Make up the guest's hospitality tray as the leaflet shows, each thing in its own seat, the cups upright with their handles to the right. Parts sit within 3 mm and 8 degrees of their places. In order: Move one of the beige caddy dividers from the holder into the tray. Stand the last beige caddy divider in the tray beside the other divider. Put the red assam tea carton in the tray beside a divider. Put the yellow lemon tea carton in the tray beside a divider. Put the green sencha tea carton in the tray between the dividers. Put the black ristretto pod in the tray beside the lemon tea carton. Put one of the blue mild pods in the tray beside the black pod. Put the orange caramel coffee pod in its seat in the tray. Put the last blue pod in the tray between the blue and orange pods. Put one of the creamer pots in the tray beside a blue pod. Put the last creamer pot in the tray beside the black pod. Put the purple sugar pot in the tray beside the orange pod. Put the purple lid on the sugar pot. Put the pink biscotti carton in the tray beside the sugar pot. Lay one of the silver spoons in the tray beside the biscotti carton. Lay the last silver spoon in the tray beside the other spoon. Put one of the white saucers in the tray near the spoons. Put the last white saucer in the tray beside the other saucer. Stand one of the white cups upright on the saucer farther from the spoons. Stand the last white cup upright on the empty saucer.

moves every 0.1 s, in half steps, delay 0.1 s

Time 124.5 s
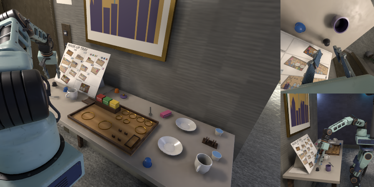C527 R362609502487591538405500469051e393521393

R500506500
hold
hold
R497512500
R496524501
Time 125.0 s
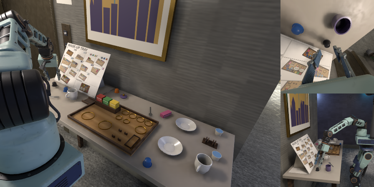C527 R362612502487591540405500470051e392521393

R497532500
R500530500
R500524500
R500518500
hold
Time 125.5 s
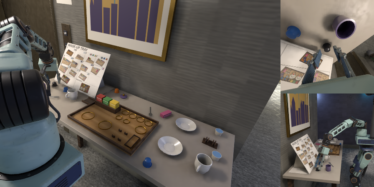C527 R361619502487591540405500470051e392526394

R500502500
R500500500500500500472
hold
hold
hold
